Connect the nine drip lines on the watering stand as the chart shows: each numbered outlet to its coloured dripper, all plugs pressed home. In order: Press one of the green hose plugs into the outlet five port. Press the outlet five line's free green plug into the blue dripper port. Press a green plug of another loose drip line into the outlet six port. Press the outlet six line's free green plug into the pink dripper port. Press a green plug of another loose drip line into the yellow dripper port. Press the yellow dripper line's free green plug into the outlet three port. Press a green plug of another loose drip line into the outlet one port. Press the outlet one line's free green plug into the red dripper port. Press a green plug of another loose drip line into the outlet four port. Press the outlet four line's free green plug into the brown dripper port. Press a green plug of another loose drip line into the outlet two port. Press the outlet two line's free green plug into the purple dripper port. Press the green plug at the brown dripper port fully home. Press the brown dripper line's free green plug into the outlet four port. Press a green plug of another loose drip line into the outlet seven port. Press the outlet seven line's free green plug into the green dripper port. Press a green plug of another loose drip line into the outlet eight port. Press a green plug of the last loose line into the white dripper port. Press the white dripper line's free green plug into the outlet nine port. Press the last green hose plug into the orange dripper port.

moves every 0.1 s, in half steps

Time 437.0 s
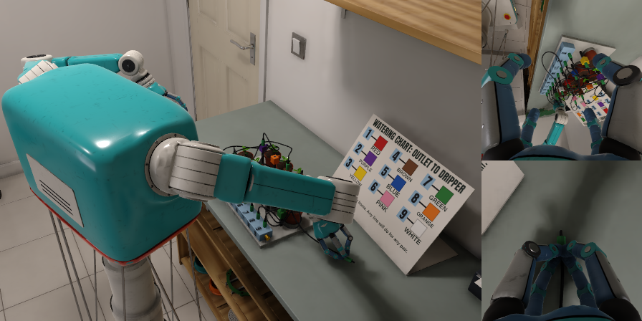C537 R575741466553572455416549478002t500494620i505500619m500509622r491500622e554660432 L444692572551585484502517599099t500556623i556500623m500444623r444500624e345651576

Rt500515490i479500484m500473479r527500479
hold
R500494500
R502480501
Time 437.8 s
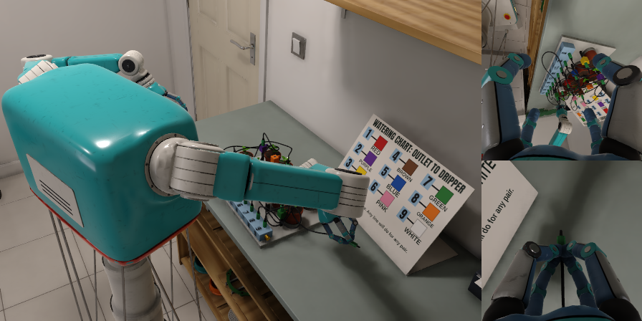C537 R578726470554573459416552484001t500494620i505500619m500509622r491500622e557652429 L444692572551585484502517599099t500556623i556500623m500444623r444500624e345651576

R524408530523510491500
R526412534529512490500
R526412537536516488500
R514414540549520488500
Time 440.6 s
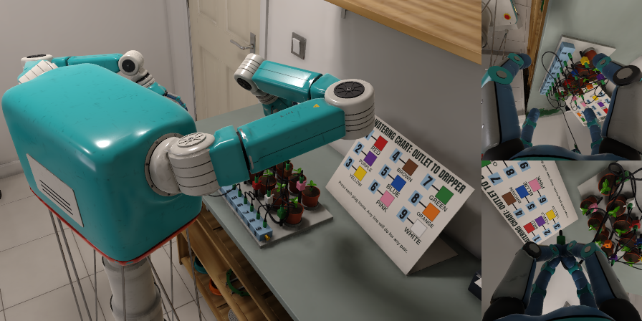C537 R538659507554581522442518579001t500494620i505500619m500509622r491500622e557609441 L444692572551585484502517599099t500556623i556500623m500444623r444500624e345651576

R450484523554526516500
R462496531552526519500
R471506541552526522500
R476514551552522525500
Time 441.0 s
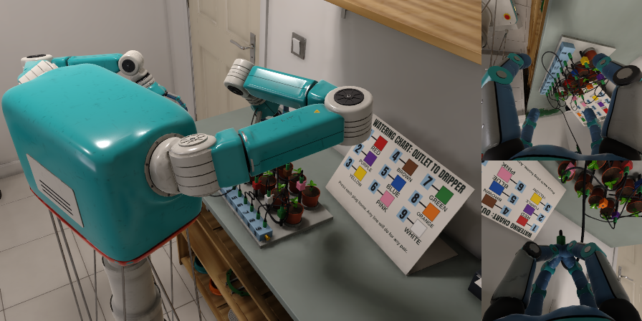C537 R530659516549576543459477588001t500494620i505500619m500509622r491500622e557614443 L444692572551585484502517599099t500556623i556500623m500444623r444500624e345651576

R484520554545518524500
R491522552536516519500
R493520543527512514500
R496512530518506510500
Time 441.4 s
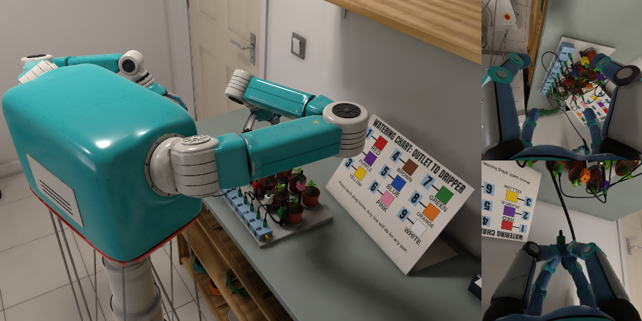C537 R528664527544570556472452583001t500494620i505500619m500509622r491500622e557624446 L444692572551585484502517599099t500556623i556500623m500444623r444500624e345651576

R499504514511502506500
hold
R498498499500500500500
hold
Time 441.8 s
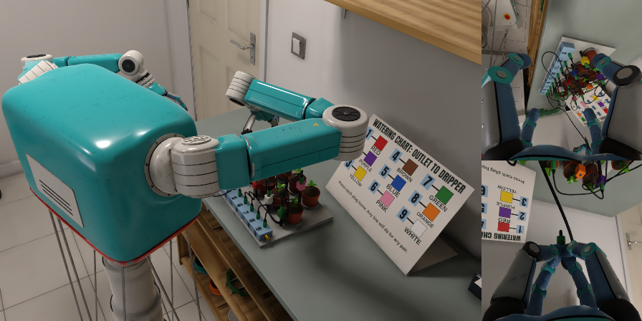C537 R528665528544569557474449582001t500494620i505500619m500509622r491500622e557626446 L444692572551585484502517599099t500556623i556500623m500444623r444500624e345651576

R495496496500502500500
R487496484500506500500
R479494469499512502500
R466494454499522502500e491492524
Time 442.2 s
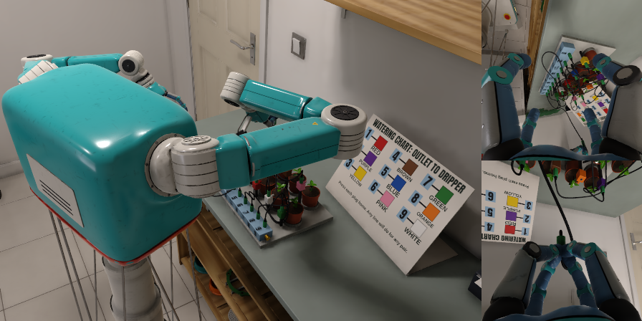C537 R525664523547570554480449584001t500494620i505500619m500509622r491500622e556626448 L444692572551585484502517599099t500556623i556500623m500444623r444500624e345651576

R458496442499530502500e482482537 Le500500500
R456502437497534500500e477472546
R459508437498536499500e469468553
R465514445500536500500e469476550
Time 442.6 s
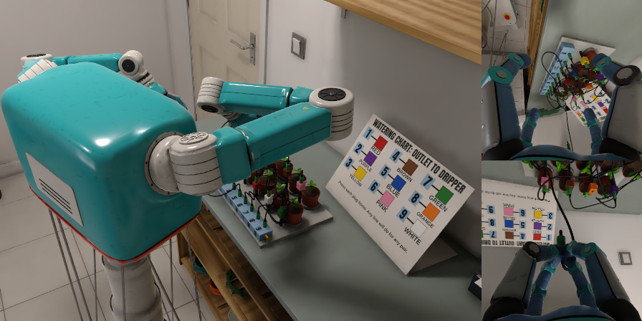C537 R516666510559570541500450586001t500494620i505500619m500509622r491500622e551620457 L444692572551585484502517599099t500556623i556500623m500444623r444500624e345650576

R473520451500530500500e471486541
R482516465500518500500e482484524
R490516474e487482513
R494508485
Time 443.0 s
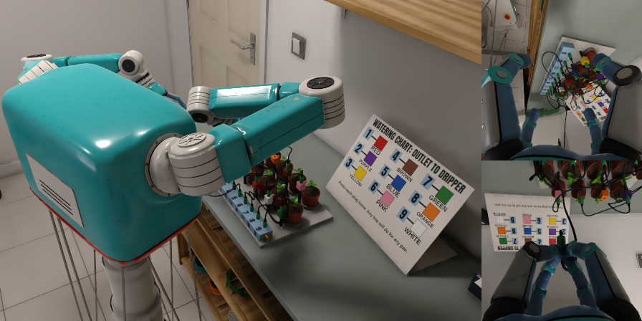C537 R513669503563570534510449586001t500494620i505500619m500509622r491500622e547617463 L444691572551585484502517599099t500556623i556500623m500444623r444500624e345650576

hold
hold
hold
R492502516e489488514
R482506534e472474531
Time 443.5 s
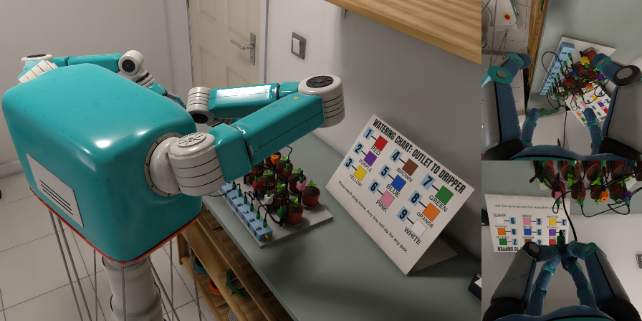C537 R512670504563570534510449586001t500494620i505500619m500509622r491500622e546616464 L444692572551585484502517599099t500556623i556500623m500444623r444500624e345650576

R473510555e455464545
R467512568e445462551
R466516576e435464553
R469516578e438470547
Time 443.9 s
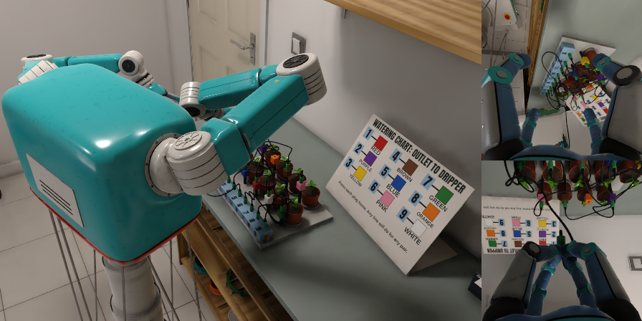C537 R506673518563570534510449586001t500494620i505500619m500509622r491500622e535608474 L444692572551585484502517599099t500556623i556500623m500444623r444500624e345651576

R481518580e450494539
R493522580500498500500e465516530
R514530574501492498500e486528517
R532534565503486497500e503536505
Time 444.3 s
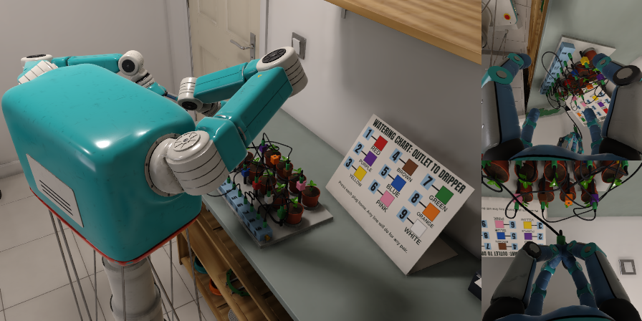C537 R505679535563569535508450586001t500494620i505500619m500509622r491500622e527609481 L444692572551585484502517599099t500556623i556500623m500444623r444500624e345651576

R545536555503484497500e517536496
R553540546503486497500
R558544540504486498500
R559548536504486498500
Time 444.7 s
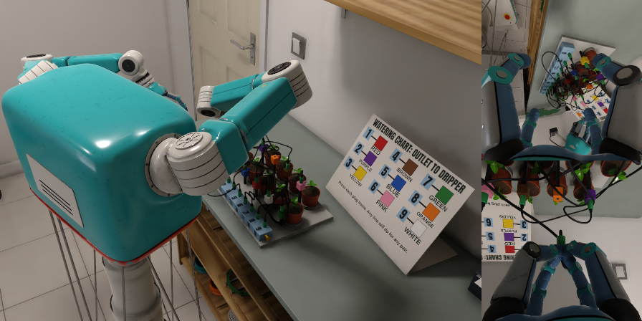C537 R516688547560567542498448585001t500494620i505500619m500509622r491500622e530617480 L444691572551585484502517599099t500556623i556500623m500444623r444500624e345650576

R557552529503488497500
R552558525503488497500
R540560520503490497500e504540498 Le500500500
R527554514
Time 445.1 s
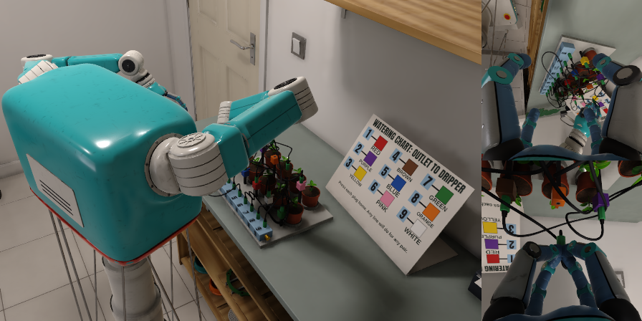C537 R527701553558565548490447584001t500494620i505500619m500509622r491500622e533626478 L444692572551585484502517599099t500556623i556500623m500444623r444500624e345650576

R512544507
R506534502
R501518498
hold
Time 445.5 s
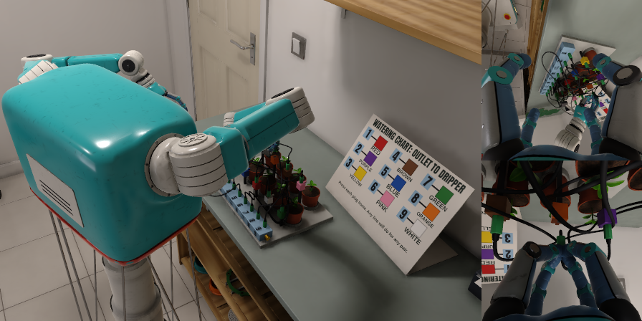C537 R529709554558565549489447584001t500494620i505500619m500509622r491500622e532632478 L444692572551585484502517599099t500556623i556500623m500444623r444500624e345650576

hold
hold
R498500496500500503500
R499504494502500504500
R499502494
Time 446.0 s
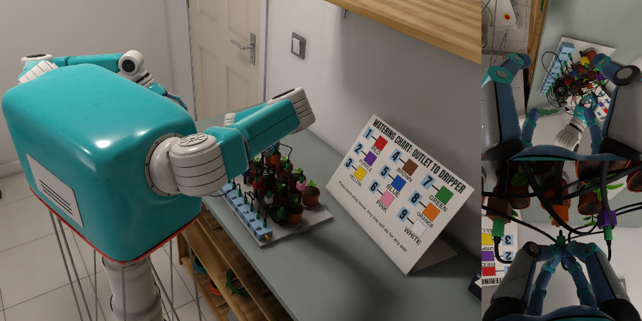C537 R529709553557566549490446584001t500494620i505500619m500509622r491500622e533632478 L444692572551585484502517599099t500556623i556500623m500444623r444500624e345650576

hold
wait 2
R498498499
hold
R497502497503500497500
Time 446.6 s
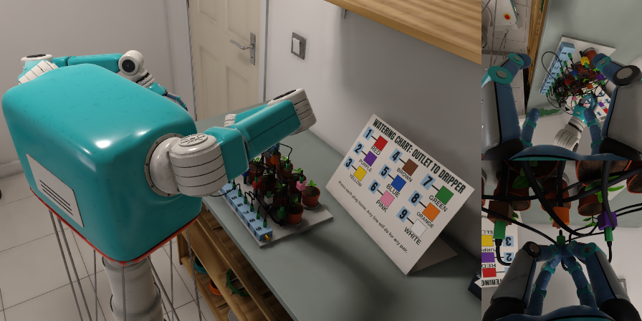C537 R529710553557566549490446584001t500494620i505500619m500509622r491500622e533632478 L444692572551585484502517599099t500556623i556500623m500444623r444500624e345650576

R498506496505500494500
hold
hold
hold
hold
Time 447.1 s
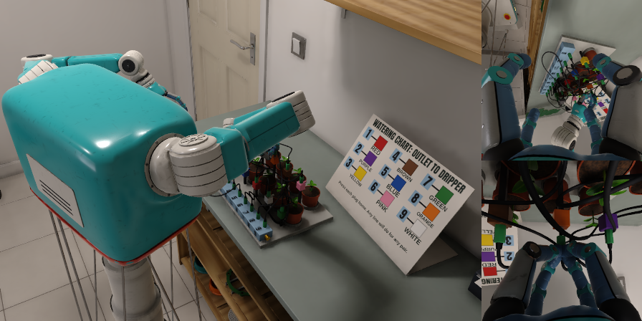C537 R529711553558563551489444582001t500494620i505500619m500509622r491500622e533633478 L444692572551585484502517599099t500556623i556500623m500444623r444500624e345650576

R498500499
hold
R500504497
R501506498
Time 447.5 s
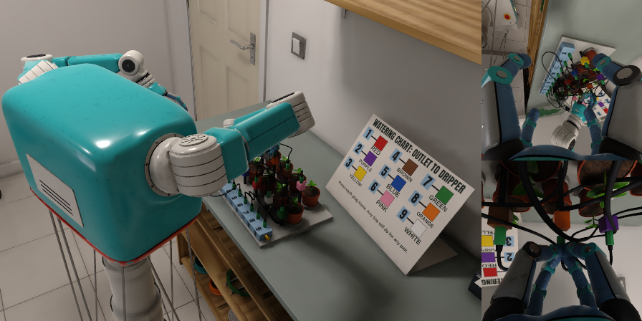C537 R529712553558563551489444582001t500494620i505500619m500509622r491500622e532634478 L444692572551585484502517599099t500556623i556500623m500444623r444500624e345650576

R500508500
R500510497
R500508497
hold
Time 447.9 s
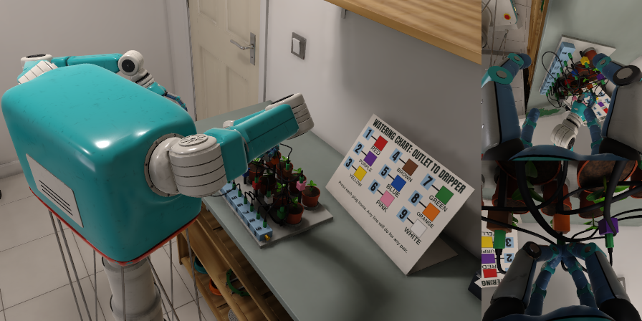C537 R529712553559563551489444582001t500494620i505500619m500509622r491500622e532635478 L444691572551585484502517599099t500556623i556500623m500444623r444500624e345650576

hold
R501510498
R500516497
R500522497
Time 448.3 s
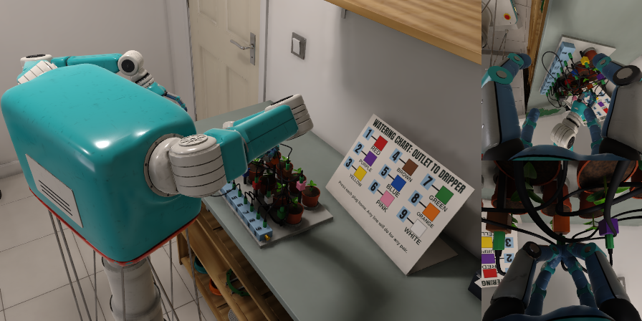C537 R529713553559562552488443582001t500494620i505500619m500509622r490500622e532636478 L444691572551585484502517599099t500556623i556500623m500444623r444500624e345650576

R500526497e492512504
R500530497
R498528496
R497528495
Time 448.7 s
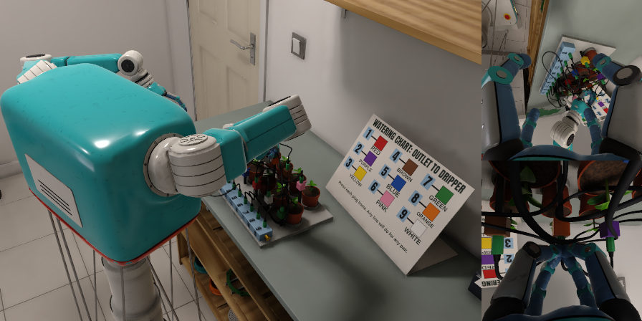C537 R529714553560561552488443581001t500494620i504500619m500509622r490500622e531637478 L444691572551585485502517599099t500556623i556500623m500444623r444500624e345650576

hold
hold
R498516496
R500504497
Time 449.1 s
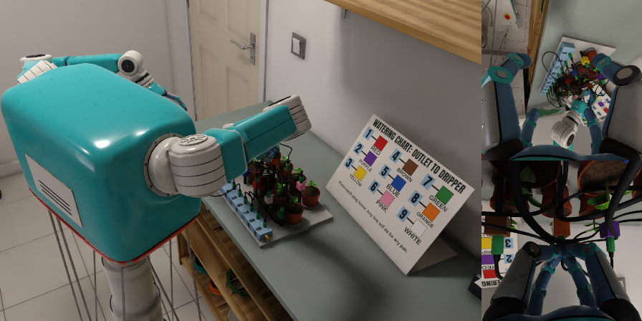C537 R529714553559562552488443582001t500494620i505500619m500509622r490500622e531637478 L444692572551585484502517599099t500556623i556500623m500444623r444500624e345650576

R501498498
R500496497
R498494499
hold
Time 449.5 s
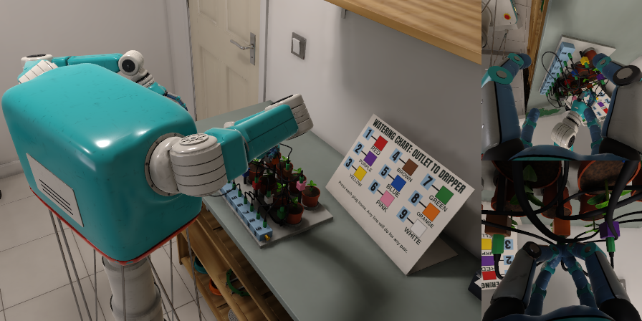C537 R529714553558563551489444582001t500495620i505500619m500509622r490500622e532636478 L444692572551585484502517599099t500556623i556500623m500444623r444500624e345650576

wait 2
Rt500514490r527500480 L497496497
R498494499t500509494i486500490m500480486r520500486 L494492498
R494482495t500497500i501500499m500496496r505500496 L491488498
R489466488t500489503i512500504m500508501r493500501 L488484498
